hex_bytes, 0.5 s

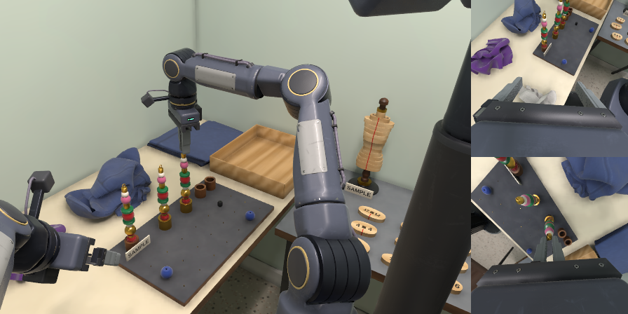R -121 488 872, 0 100 0, -44 0 90, 10. L -245 461 452, 9 76 65, 99 0 -14, 110. Camera 1489, 2 51 86, 100 -3 0

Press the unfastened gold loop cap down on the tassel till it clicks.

7FF7FB8027F57FE7E3CA0800800800800800800000
